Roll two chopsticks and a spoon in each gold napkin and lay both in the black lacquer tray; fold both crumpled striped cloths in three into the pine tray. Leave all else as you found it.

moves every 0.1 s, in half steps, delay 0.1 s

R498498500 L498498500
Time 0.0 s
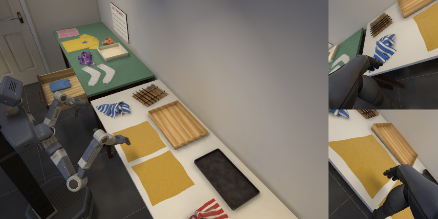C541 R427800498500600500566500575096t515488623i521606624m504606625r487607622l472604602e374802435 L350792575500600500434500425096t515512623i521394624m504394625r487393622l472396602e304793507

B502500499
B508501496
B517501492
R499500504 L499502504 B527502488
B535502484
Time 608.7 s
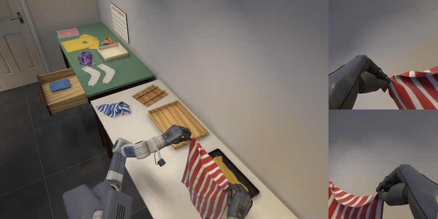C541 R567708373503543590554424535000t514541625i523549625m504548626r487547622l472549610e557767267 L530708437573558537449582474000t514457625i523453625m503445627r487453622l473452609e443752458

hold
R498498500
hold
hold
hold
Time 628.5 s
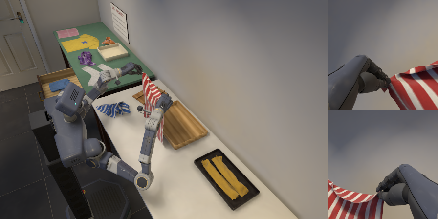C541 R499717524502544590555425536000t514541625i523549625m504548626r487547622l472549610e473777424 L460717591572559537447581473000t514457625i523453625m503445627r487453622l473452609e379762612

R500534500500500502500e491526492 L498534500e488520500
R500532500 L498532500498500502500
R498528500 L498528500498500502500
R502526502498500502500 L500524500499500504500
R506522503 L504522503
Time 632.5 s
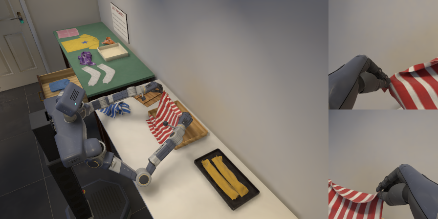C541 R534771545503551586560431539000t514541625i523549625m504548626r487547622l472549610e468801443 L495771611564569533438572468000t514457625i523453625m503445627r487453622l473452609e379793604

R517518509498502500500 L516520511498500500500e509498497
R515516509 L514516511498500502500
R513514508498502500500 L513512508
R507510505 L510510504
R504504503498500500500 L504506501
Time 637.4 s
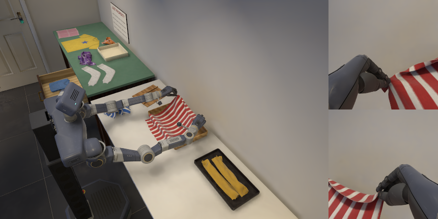C541 R563792561518554582556426536000t514541625i523549625m504548626r487547622l472549610e472787474 L524792628568564535443577471000t514457625i523453624m503445627r487453622l473452609e397794592

R494496497
hold
hold
hold
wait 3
B504500500
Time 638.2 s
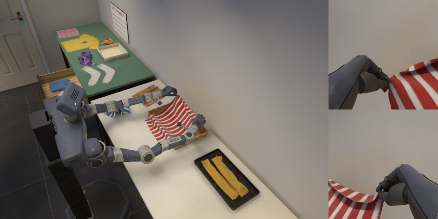C541 R563792561518554582556426536000t514541625i523549625m504548626r487547622l472549610e472787474 L524792628568564535443577471000t514457625i523453624m503445627r487453622l473452609e397794592

B514500501
B525500501
B530501501
B527501501
B516500501
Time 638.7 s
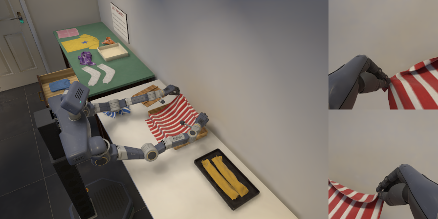C541 R570792566518554582556426536000t514541625i523549625m504548626r487547622l472549610e479787479 L531792633568564535443576470000t514457625i523453624m503445627r487453622l473452609e405794597

hold
hold
R487490492500500498500
L500504502
hold
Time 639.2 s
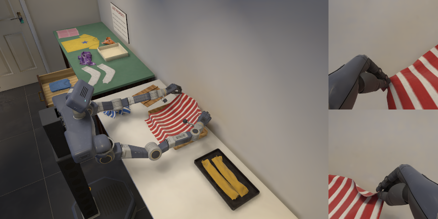C541 R573791568518554582555425537000t514541625i523549625m504548626r487547622l472549610e483787480 L533790634568564535443577471000t514457625i523453624m503445627r487453622l473452609e407794599

hold
hold
R493494495
hold
hold
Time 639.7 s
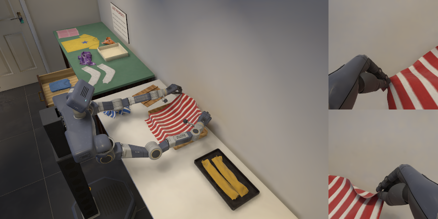C541 R573792569518554582556425537000t514541625i523549625m504548626r487547622l472549610e483787481 L534792635568564535443577470000t514457625i523453624m503445627r487453622l473452609e408794599

R496498499
hold
hold
hold
hold
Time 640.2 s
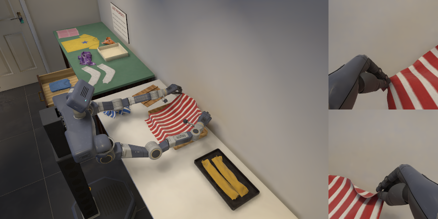C541 R573792569518554582556426537000t514541625i523549625m504548626r487547622l472549610e483787481 L534792635568564535443577470000t514457625i523453624m503445627r487453622l473452609e408794599

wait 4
R494496497 L498496498
R494494497 L498492498
R496490497 L498488500
R496488497 L498486500
R496486497 L498484498
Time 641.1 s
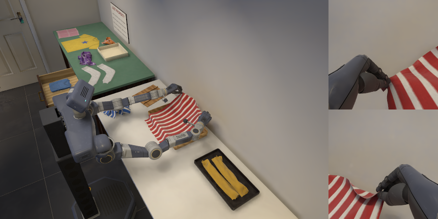C541 R574791569518554582556426537000t514541625i523549625m504548626r487547622l472549610e483787481 L535790635568564535443577470000t514457625i523453624m503445627r487453622l473452609e408794599

R497486495 L500484498
R497486495 L500484498
R497488495 L500486498
R496490497 L498488498
R496492497
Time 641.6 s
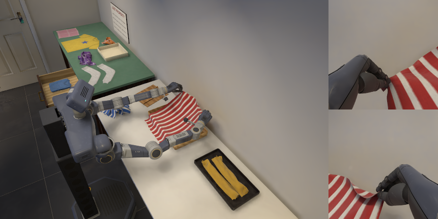C541 R574788568518554582556426537000t514541625i523549625m504548626r487547622l472549610e483786480 L535787635568564535443577470000t514457625i523453624m503445627r487453622l473452609e409791600

L498496500
hold
hold
hold
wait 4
R492492497 L494494497
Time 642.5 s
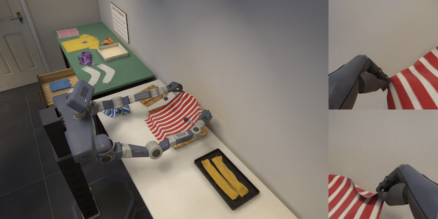C541 R574787568518554582556426537000t514541625i523549625m504548626r487547622l472549610e484785481 L535786635568564535443577470000t514457625i523453624m503445627r487453622l473452609e409791600

R489484494 L491486494
R484476489 L485478491
R480468488 L479470490
R476460486502498500500 L476462488
R474456485 L476458486
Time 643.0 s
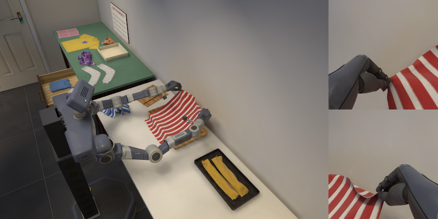C541 R571782567518554582556426537000t514541625i523549625m504548626r487547622l472549610e483789476 L532781633568564535443577470000t514457625i523453624m503445627r487453622l473452609e407790602

R472454483502498502500 L474458485
R470454483 L472456483e487482518
R472454483502498500500 L474456485
R474456485502498500500 L476458486
R476460488502498500500e508490477 L476462486
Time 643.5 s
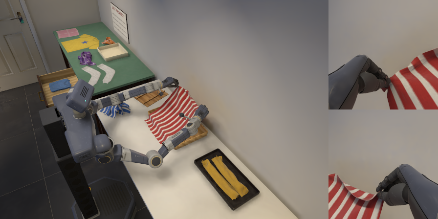C541 R565770563516553583556426536000t514541625i523549625m504548626r487547622l472549610e484791468 L526770629568564535443577470000t514457625i523453624m503445627r487453622l473452609e403787607

R478462488502496500500 L478462488
R478462486502496502500 L478462488
R476462486502496502500 L478462486
R476462486 L478462486
R478462486504498501500 L478462488
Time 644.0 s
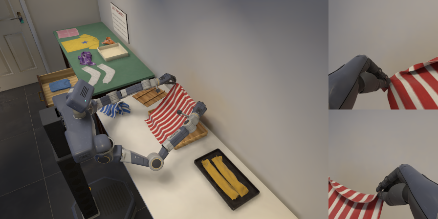C541 R559760559513552585556426537000t514541625i523549625m504548626r487547622l472549610e486789462 L520760626568564535443577470000t514457625i523453624m503445627r487453622l473452609e400784609

R478464488504496501500 L478464488
R478464488 L478464488
R478464486502498502500 L478466488e496478510
R478468488502496502500 L478468488
R480470488 L478468488
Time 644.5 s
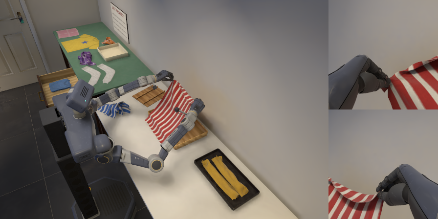C541 R553751556510550586556426537000t514541625i523549625m504548626r487547622l472549610e487787457 L515751623568564535443577470000t514457625i523453624m503445627r487453622l473452609e399780612

R480468486502498500500 L480468488
R478468486504498501500e503488484 L478468486
R476468486504496501500 L478468486
R476470486 L478470488
R478472488502498502500 L477472490
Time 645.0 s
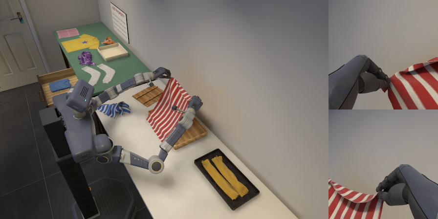C541 R548743553507548587556425536000t514541625i523549625m504548626r487547622l472549610e487784453 L509743620568564535443577470000t514457625i523453624m503445627r487453622l473452609e397776613

R481474491502498502500 L479474490
R483478491 L484478489
R487484494500498500500 L489484492
R491490494 L493490495
L494494497
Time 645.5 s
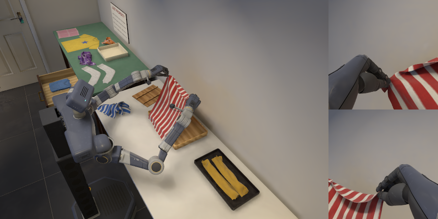C541 R544737551505548588556426537000t514541625i523549625m504548626r487547622l472549610e488782451 L506737618568564535443577470000t514457625i523453624m503445627r487453622l473452609e397773614

hold
R498498500
hold
hold
hold
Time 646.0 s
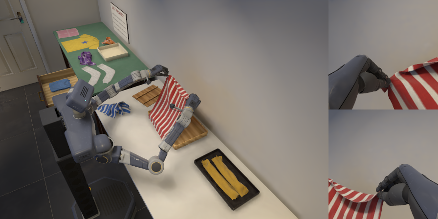C541 R544737551505548588556426537000t514541625i523549625m504548626r487547622l472549610e488782451 L505737617568564535443577470000t514457625i523453624m503445627r487453622l473452609e397773614

R498498500
R500498502
hold
hold
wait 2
R496494499 L498494500
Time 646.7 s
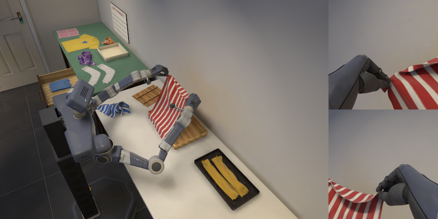C541 R544737551505548588556426537000t514541625i523549625m504548626r487547622l472549610e488782451 L505737617568564535443577470000t514457625i523453624m503445627r487453622l473452609e397773614

R498492500 L498488500
R498490500 L498484500
R500492500 L500486500
R502498502 L504496503e502492500
R506504503 L505506505
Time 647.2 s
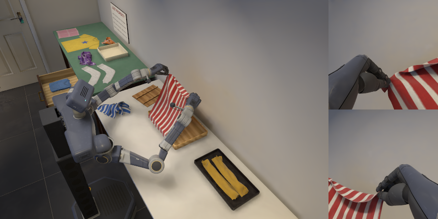C541 R545736551505548588556426537000t514541625i523549625m504548626r487547622l472549610e488781451 L506734618568564535443577470000t514457625i523453624m503445627r487453622l473452609e398771614

R511512506 L509514508
R513520508 L513520508
R514526511500502500500 L517524509
R514526511 L517528509
R515528509 L515530509
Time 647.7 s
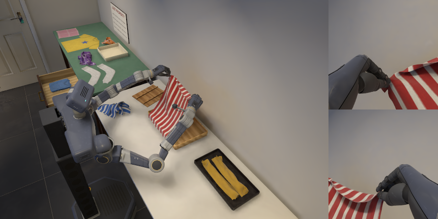C541 R549740554506548588556426537000t514541625i523549625m504548626r487547622l472549610e488782454 L510740620568564535443577470000t514457625i523453624m503445627r487453622l473452609e398773614

R513528506498502498500 L511530508
R509528506 L509528506
R505526505 L507528505
R505528505498502500500e497508504 L507530505
R507530505e497508504 L508532503
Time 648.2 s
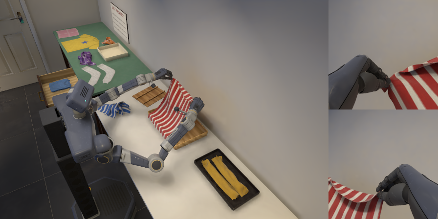C541 R552749556507548587556426537000t514541625i523549625m504548626r487547622l472549610e487786457 L513748622568564535443577470000t514457625i523453624m503445627r487453622l473452609e399778612

R508532503498502498500 L508532503
R505532505498502498500 L506534503e496516497
R503532505498504500500 L505534505
R504532503498504500500 L503534505
R504534503498502498500 L506534503
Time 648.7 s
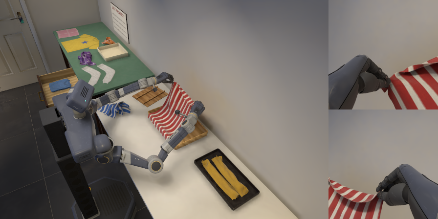C541 R555758557510550586556426537000t514541625i523549625m504548626r487547622l472549610e486790458 L516758624568564535443577470000t514457625i523453624m503445627r487453622l473452609e398783611

R505532505498502498500 L506536503
R505532505 L506534503
R506530503498504500500 L506532503
R506532503 L507532505
R505534505498502498500 L507534505
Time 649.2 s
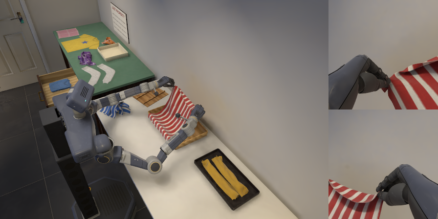C541 R557767558513551585556426536000t514541625i523549625m504548626r487547622l472549610e484794460 L518767625568564535443577470000t514457625i523453624m503445627r487453622l473452609e397789609

R507536505496502497500 L507536505500500502500
R509538508496504499500 L509536506e501508494
R509536506 L509538506
R507536505498502502500 L509538506500500502500
R507536505496502501500e499502508 L509536506
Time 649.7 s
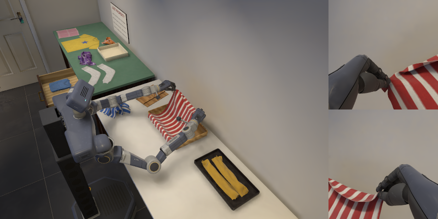C541 R560778560515553583557426537000t514541625i523549625m504548626r487547622l472549610e482798463 L521778627567565535442576470000t514457625i523453624m503445627r487453622l473452609e397793607

R507532505496504499500 L509532506498500502500
R506526503496504499500 L507528505
R504522503 L504522503
R502514502 L502514502
R500508502 L502508500500500502500
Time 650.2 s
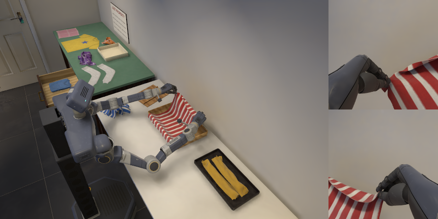C541 R562786561516556581558428538000t514541625i523549625m504548626r487547622l472549610e481799464 L523786628567566534441575470000t514457625i523453624m503445627r487453622l473452609e398797605

R500504500498500500500 L500504500
hold
hold
hold
hold
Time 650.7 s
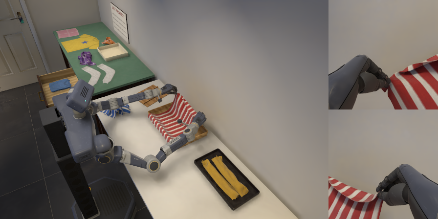C541 R563787562516556581558428538000t514541625i523549625m504548626r487547622l472549610e481799465 L524787628566567534440574469000t514457625i523453624m503445627r487453622l473452609e399797604

hold
hold
R500502500 L502502500
R504506503500502500500 L506506503
R511514508 L511514508
R516520511498502500500 L516520511500500502500
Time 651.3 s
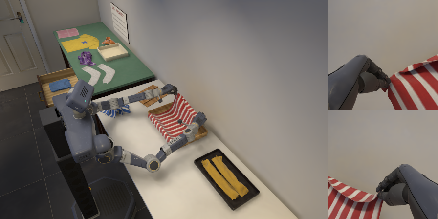C541 R564788562517556581558428538000t514541625i523549625m504548626r487547622l472549610e481799466 L525788629566567534440574469000t514457625i523453624m503445627r487453622l473452609e399797604

R520526514496502499500 L522526512497500504500
R522528514496504499500 L522528512497500504500
R520530514496504499500 L520530514497500504500
R516530511496504499500 L518530511497500504500
R511530508496504501500 L515530509499500504500
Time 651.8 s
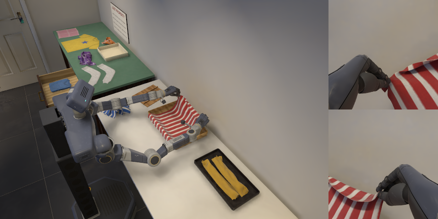C541 R570796566519559579559429539000t514541625i523549625m504548626r487547622l472549610e481796474 L531796633564570532438571468000t514457625i523453624m503445627r487453622l473452609e404795602

R505526505496504501500 L507528505499500504500
R498524502494504501500 L502524500497500506500
R494522497492506501500 L496522497497500506500
R491522494491506503500 L492520497497500508500e501490504
R489520494491506505500 L489522496497500508500e499490508
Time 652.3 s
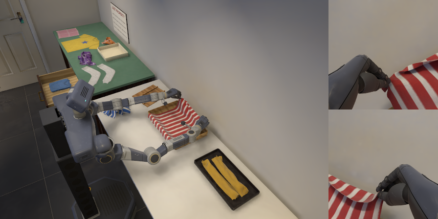C541 R571804567521564574562432540000t514541625i523549625m504548626r487547622l472549610e481795477 L533804633560574531434567466000t514457625i523453624m503445627r487453622l473452609e407794600

R487518494489506506500 L489520494495500507500e499492506
R485518493487506506500 L487522492494500509500e499496504
R485516491487504504500 L487518492496500510500
R485516491489504504500e508494477 L487516492496500510500
R483514491489506504500 L485514491494500509500
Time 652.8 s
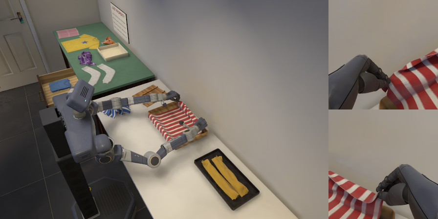C541 R569810565521572566567440544000t514541625i523549625m504548626r487547622l472549610e481797471 L530810632554580528429560464000t514457625i523453624m503445627r487453622l473452609e405793602

R479510490489506504500 L481512491494500509500
R477508490489504504500 L480512488496500510500
R475510490487504504500 L478512486496498510500
R471510489487504504500 L476510486495498507500
R472508487489506504500 L476510486495500507500
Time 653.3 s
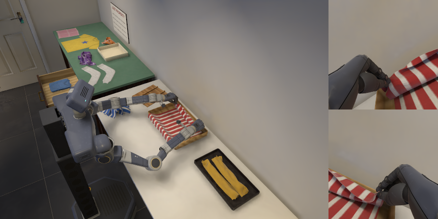C541 R564814563522580556571447547000t514541625i523549625m504548626r487547622l472549610e483796464 L525814629546585524425552461000t514457625i523453624m503445627r487453622l473452609e403794603

R472508487489506504500e501502484 L474510485496500510500
R471510489487504504500e500500488 L474510485496498510500
R473510489487504504500e497502491 L476510486495498507500
R474510487489504504500 L478510486495500507500
R476510488489504502500 L476510486497500508500
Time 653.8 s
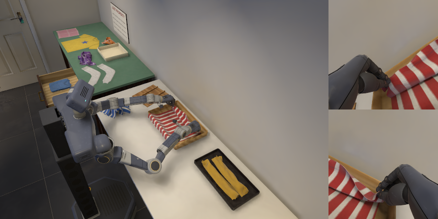C541 R557817559521586546575455549000t514541625i523549625m504548626r487547622l472549610e482797459 L518818625540589521421545458000t514457625i523453624m503445627r487453622l473452609e399796605

R476510488489504502500 L476510486497500508500
R474512487487504504500 L476512486497500508500
R474512487487504504500 L476512488495500507500
R475512490489502502500 L478512488495500507500
R479510492491502503500 L482510489497500508500
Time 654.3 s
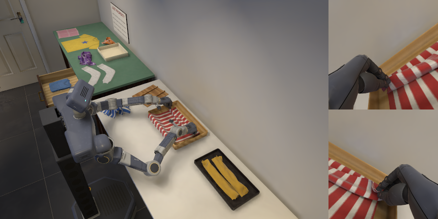C541 R550821556520591536578462550000t514541625i523549625m504548626r487547622l472549610e481800457 L512821622534593517418538456000t514457625i523453624m503445627r487453622l473452609e396798606

R485508493491502503500 L485508491499500506500
R489504494 L489504494499500504500
R492500497498500500500
hold
L498498498
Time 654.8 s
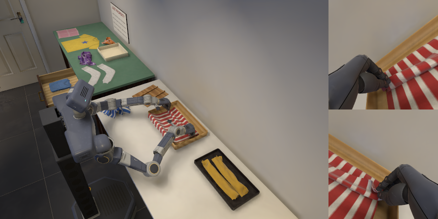C541 R548823554520593532579466551000t514541625i523549625m504548626r487547622l472549610e480800456 L509823620530594516417534456000t514457625i523453624m503445627r487453622l473452609e394799606

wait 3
R496498497504500499500 L496498497501500496500
R495498495509498497500 L494498497501500494500e491504503
R493496491513496496500 L490498496506500491500e484510501
R491494490519494493500 L489496496508502487500
R490498488524492492500 L487498494509502483500
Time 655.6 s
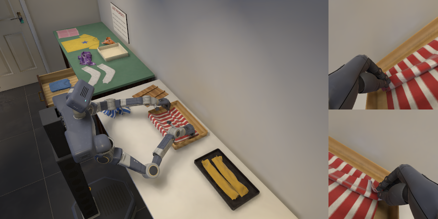C541 R547823554521591537577462551000t514541625i523549625m504548626r487547622l472549610e479803454 L509823620534592518419538456000t514457625i523453624m503445627r487453622l473452609e392800606

R488498488526490492500 L485498491510500479500
R488498486528490493500e480520464 L483498493510500479500
R488496488530488491500e487508459 L483498493512500480500
R488496490528486489500e500486453 L483498491512502480500
R487494492526486490500e525446447 L483498491510502479500
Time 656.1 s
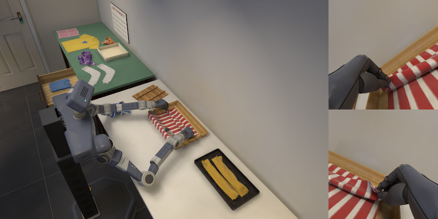C541 R544822552523577560569444546000t514541625i523549625m504548626r487547622l472549610e473810444 L506822618550583526427556461000t514457625i523453624m503445627r487453622l473452609e383811602

R490496490522490492500e551398450 L487498496509500483500
R496500485517494495500e554384467 L490500496508500487500
R496500487515494496500e539412488 L492500497506500489500
R493498495511494498500e522452502 L492500497504500490500
R492498499507496497500
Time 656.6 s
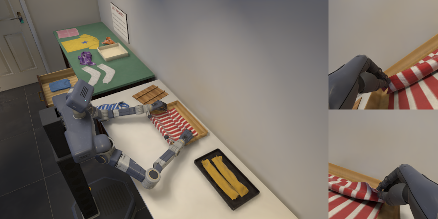C541 R543821549522562575561431539000t514541625i523549625m504548626r487547622l472549610e482789434 L503822617561573532435569467000t514457625i523453624m503445627r487453622l473452609e377820594

L496498499
hold
hold
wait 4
R500494502 L500494500500500498500
R504490503 L504488503
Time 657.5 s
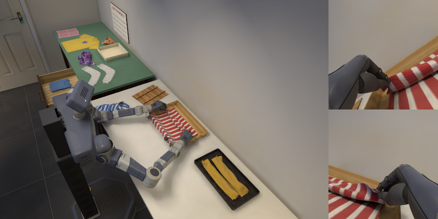C541 R542821549521560577559429539000t514541625i523549625m504548626r487547622l472549610e483787434 L503822617563571532437570468000t514456625i523453624m503445627r487453622l473452609e377821593

R507484505 L509482506
R510480510500500498500 L513478508502500498500
R514474513503500496500 L515474509
R514472511 L517470509501500496500
R514472511503500496500 L517470509501500496500
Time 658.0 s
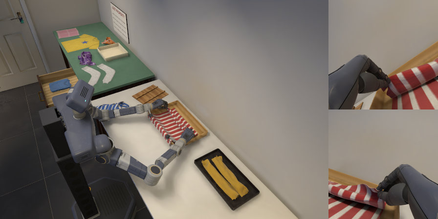C541 R545816551522559578558428538000t514541625i523549625m504548626r487547622l472549610e484784436 L506817619564570533438572468000t514456625i523453624m503445627r487453622l473452609e380819595

R516474511 L516472511503500496500
R516476511503500496500 L516472511503500496500
R518474511503500496500 L518474511503500494500
R520474514505498495500 L520474512503500494500e521482508
R522474514507498495500 L522474514503500492500e523480508
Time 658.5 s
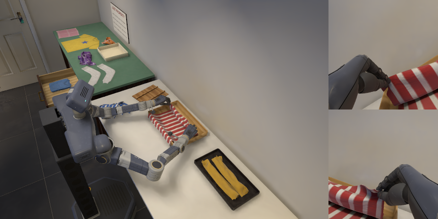C541 R551810554523557579556426537000t514541625i523549625m504548626r487547622l472549610e487779440 L511810622566567534440574469000t514456625i523453624m503445627r487453622l473452609e385815597

R522474514507498495500 L520474516503500492500e522486502
R518476511505498495500 L518478511503500494500
R513482508503498494500 L513484508503500494500
R507490505503498496500 L507488505
R504492503502500498500 L502494502
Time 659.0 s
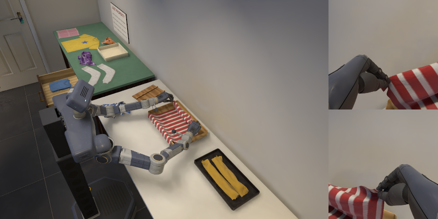C541 R556804558524552582552422534000t514541625i523549625m504548626r487547622l472549610e489774447 L517804625570562536445578472000t514456625i523453624m503445627r487453622l473452609e390811598

L500496500
hold
hold
hold
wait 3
B507500500
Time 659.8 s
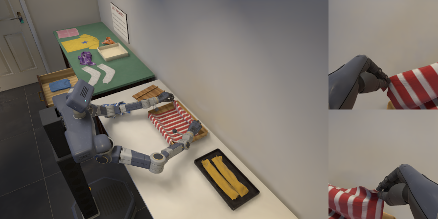C541 R557803558524551583551421534000t514541625i523549625m504548626r487547622l472549610e489774448 L518803625570562536445579472000t514456625i523453624m503445627r487453622l473452609e391811598

B519500500
B530500500
B535500500
B531500500
B520500500
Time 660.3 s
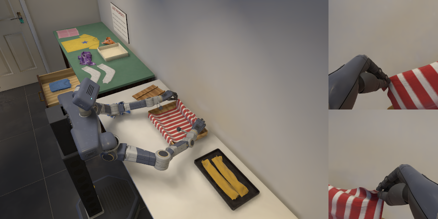C541 R567803564524551582552421534000t514541625i523549625m504548626r487547622l472549610e499774455 L528804631570562536445578472000t514456625i523453624m503445627r487453622l473452609e401811603

hold
hold
hold
L500500502
R503508505
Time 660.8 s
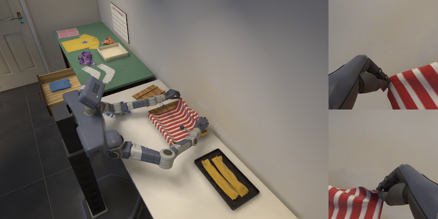C541 R570802566525551583551421533000t514541625i523549625m504548626r487547622l472549610e503774456 L531802633570561536445579472000t514456625i523453624m503445627r487453622l473452609e404811606

hold
hold
hold
hold
hold
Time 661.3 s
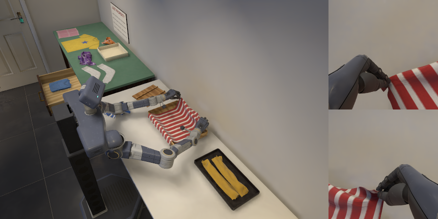C541 R571803566524551583551421534000t514541625i523549625m504548626r487547622l472549610e503774456 L532803634570562536445579472000t514456625i523453624m503445627r487453622l473452609e405811606

hold
hold
hold
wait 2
R500500500 L500498502
R506500501 L503500505
